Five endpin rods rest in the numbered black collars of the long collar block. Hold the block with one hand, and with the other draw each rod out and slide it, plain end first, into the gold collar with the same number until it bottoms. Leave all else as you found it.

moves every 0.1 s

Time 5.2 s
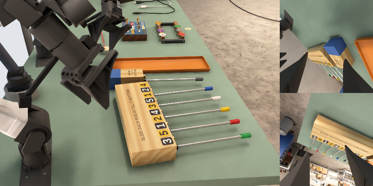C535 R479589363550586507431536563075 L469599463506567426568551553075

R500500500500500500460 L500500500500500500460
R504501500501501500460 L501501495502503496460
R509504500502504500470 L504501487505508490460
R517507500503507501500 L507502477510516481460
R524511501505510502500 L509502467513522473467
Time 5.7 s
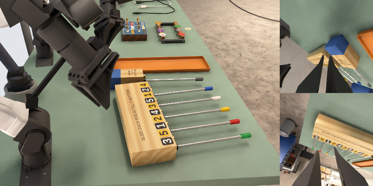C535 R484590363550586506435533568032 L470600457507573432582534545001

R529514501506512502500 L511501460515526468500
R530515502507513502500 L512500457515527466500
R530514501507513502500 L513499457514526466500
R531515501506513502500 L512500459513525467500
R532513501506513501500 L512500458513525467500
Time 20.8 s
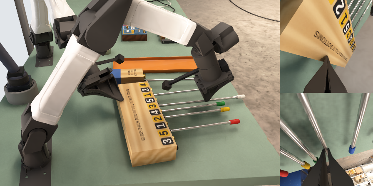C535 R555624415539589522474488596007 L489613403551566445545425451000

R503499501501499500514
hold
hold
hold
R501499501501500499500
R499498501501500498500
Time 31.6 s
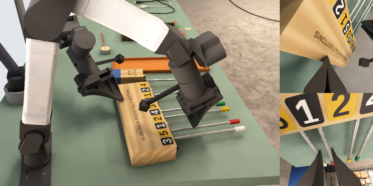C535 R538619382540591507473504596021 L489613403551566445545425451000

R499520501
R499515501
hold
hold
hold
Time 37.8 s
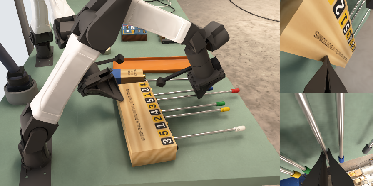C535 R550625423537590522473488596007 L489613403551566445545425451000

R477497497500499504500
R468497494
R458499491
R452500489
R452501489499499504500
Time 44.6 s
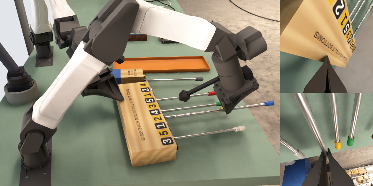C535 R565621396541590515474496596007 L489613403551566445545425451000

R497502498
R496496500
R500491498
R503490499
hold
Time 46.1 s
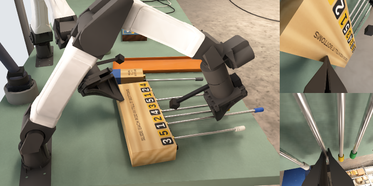C535 R559625395541590515472497596007 L489613403551566445545425451000

R495496500501500500500
R497495501
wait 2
R502493503
R502493502501500498500
R500493501501500499500
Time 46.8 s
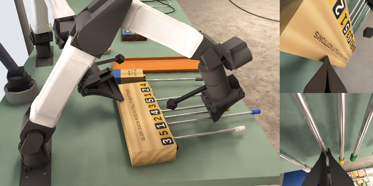C535 R557626395539591514473497596007 L489613403551566445545425451000

R495492500502500500500
R487495498501500502500
R478497498500500503500
R467498494500500504500
R457500491
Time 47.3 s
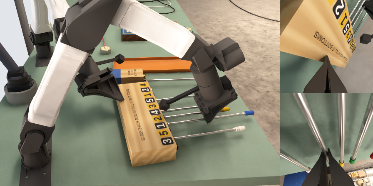C535 R551626393539591515473496596007 L489613403551566445545425451000

R449501489
R448501488
R456502490
R468502493
R482500496500500503500
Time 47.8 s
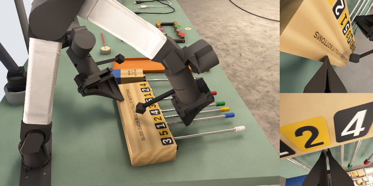C535 R535626390539591515473496596007 L489613403551566445545425451000

R492498498500500501500
R492498500
hold
hold
R493497499500500502514
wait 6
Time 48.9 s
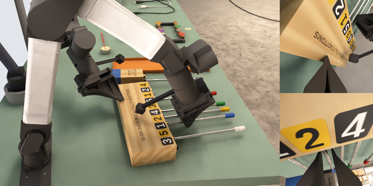C535 R535626390540590515473496596021 L489613403551566445545425451000

hold
R497490499500500501500
R502478498500500499500
R506472502
R504473507
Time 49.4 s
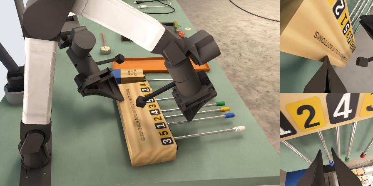C535 R536620390540590515473496596021 L489613403551566445545425451000

R499482511500501501500
R495493516499501502500
R495502517
R497511511
R498517505
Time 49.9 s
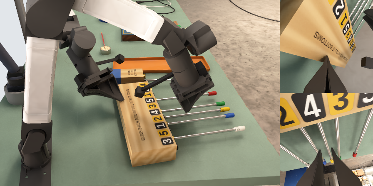C535 R535618396540591515473496596021 L489613403551566445545425451000

R498522502
R497523502
R498520501
R499514501
hold
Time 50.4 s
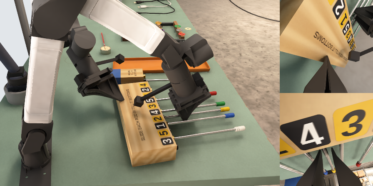C535 R534626397539591515473496596021 L489613403551566445545425451000

hold
hold
R500503500499500501479
hold
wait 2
R502501500
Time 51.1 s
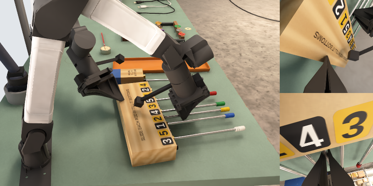C535 R534626397539591515473496596007 L489613403551566445545425451000

R511497502500501498500
R523493506501500495500
R536491510501500494500
R545490511502501494500
R549490512
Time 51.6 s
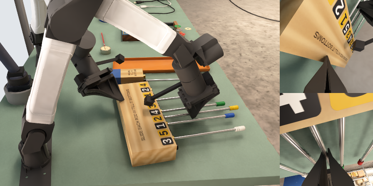C535 R543626398540591514474497596007 L489613403551566445545425451000

R546491511502500496500
R539492509502500497500
R528494507501500499500
R516495504
hold
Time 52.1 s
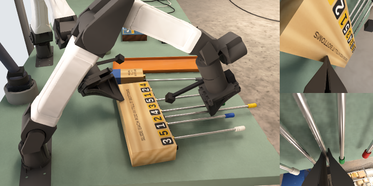C535 R557626401539591514473497596007 L489613403551566445545425451000

hold
hold
R517492504502500496500
R528491506502500495500
R526490506502500496500
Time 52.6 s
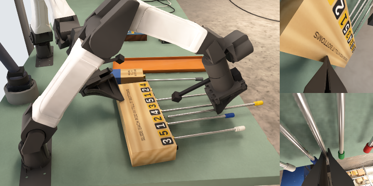C535 R563625402541590514473497596007 L489613403551566445545425451000

R513490505501500500500
R505480505501500500500
R504471507501500498500
R501475515503500498500
R497485526504500500500
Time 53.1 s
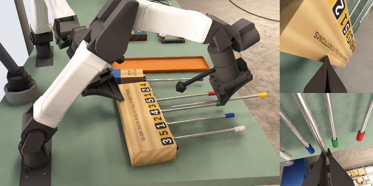C535 R564618405540590515473496596007 L489613404551566445545425451000

R494491537506500500500
R493493544507499499500
R492494546508500499500
R494495547508500500500
R494496547508500500500
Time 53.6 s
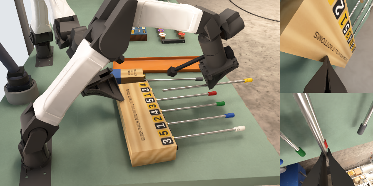C535 R559617424537590523474486595007 L489613404551566445545425451000

R494498546507500499500
R495504537506500498500
R498512526505500498500
R499511514504500498500
R499506506503501497500
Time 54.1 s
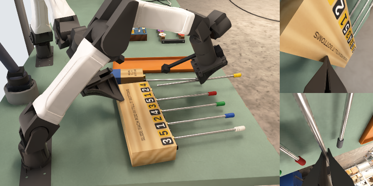C535 R555621438538588530473479594007 L489613404551566445545425451000

R495503502
R494498500
R497492502
hold
R505484505
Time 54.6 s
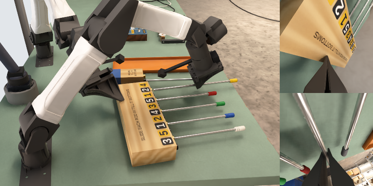C535 R552625437537588529474479594007 L489613403551566445545425451000

R505487505502500496500
hold
R504486505
R503487505
R501489506503500497500
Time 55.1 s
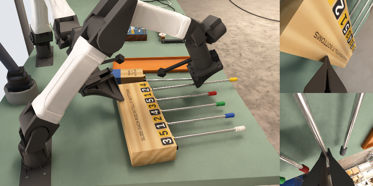C535 R552624438537588530474479594007 L489613403551566445545425451000

hold
hold
hold
R502494504
R501497504501500498500
R502497503
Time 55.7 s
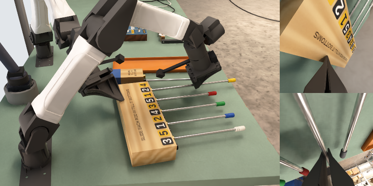C535 R551626438537588529474480594007 L489613403551566445545425451000

hold
R503493504502500498500
hold
hold
R504495503
R504495502501500499500
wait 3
R503492503502500497500
R501489504
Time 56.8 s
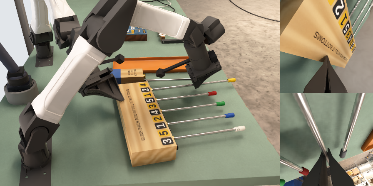C535 R551625438537588529474480594007 L489613403551566445545425451000

R500490503503500497500
R500490503
R500491503
R500491504
R497492503502500499500
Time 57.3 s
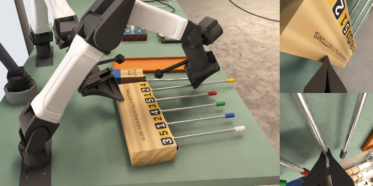C535 R550625438537588530474479594007 L489613403551566445545425451000

R494493503501500500500
R496492503
hold
hold
R499490504
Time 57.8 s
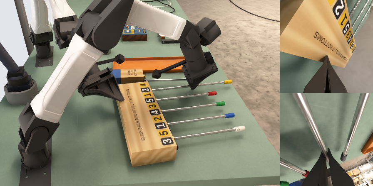C535 R548626437536589529474480594007 L489613403551566445545425451000

R495491503502500499500
R487494501501499501500
R479496499500499503500
R469496497
R461497494
